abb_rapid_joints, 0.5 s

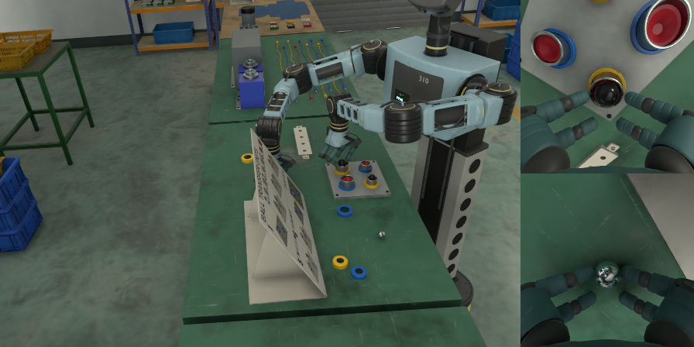R joints 72 37 -83 82 77 -84 20, 532 -186 -1, 0 0 -100, 91 42 0, 27, tips 19 -21 109, 19 22 109, -19 22 109, -19 -22 109. L joints 91 -8 -103 94 -90 77 111, 308 -125 37, 0 0 -100, 99 16 0, 40, tips 19 27 112, 19 -29 113, -19 -19 110, -19 19 109. Torso joints 688. Base. Camera 1149 908 889, -38 -74 -56, -87 50 -6
T_ROB_R: MoveAbsJ [72.3,37.0,-82.9,81.9,76.6,-84.3,20.1], vmax, fine, tool0;
T_ROB_R: g_MoveTo 27.5;
T_ROB_R: Set_thumb [18.6,-21.5,108.9];
T_ROB_R: Set_index [18.6,22.2,109.1];
T_ROB_R: Set_middle [-18.6,22.0,109.1];
T_ROB_R: Set_ring [-18.6,-21.6,108.9];
T_ROB_L: MoveAbsJ [91.4,-7.8,-102.6,94.2,-89.6,77.3,111.1], vmax, fine, tool0;
T_ROB_L: g_MoveTo 40.2;
T_ROB_L: Set_thumb [18.6,27.4,111.8];
T_ROB_L: Set_index [18.6,-29.0,113.4];
T_ROB_L: Set_middle [-18.6,-19.4,109.6];
T_ROB_L: Set_ring [-18.6,19.2,109.4];
Set_torso [687.6];
Set_base [0.0,0.0,0.0];

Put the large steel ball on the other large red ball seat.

T_ROB_R: g_MoveTo 29.0;
T_ROB_R: Set_thumb [18.5,-22.5,108.9];
T_ROB_R: Set_index [18.6,23.2,109.1];
T_ROB_R: Set_middle [-18.6,12.7,109.1];
T_ROB_R: Set_ring [-18.6,-12.3,108.9];
T_ROB_L: g_MoveTo 36.8;
T_ROB_L: Set_thumb [18.6,26.6,110.7];
T_ROB_L: Set_index [18.6,-26.0,110.4];
T_ROB_L: Set_middle [-18.6,-26.3,110.3];
T_ROB_L: Set_ring [-18.6,26.1,110.1];
Set_base [0.1,0.1,0.0];
